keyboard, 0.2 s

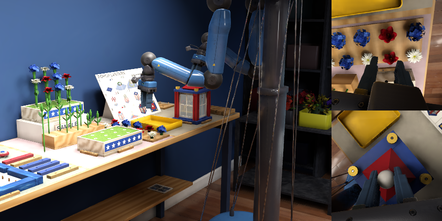R 154 331 2505, -37 91 -17, -42 0 91, 28. L -95 430 2165, -6 100 1, 60 4 -80, 33. Base. Camera 1425, 0 21 98, 100 0 0

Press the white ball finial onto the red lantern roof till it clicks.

R> x28
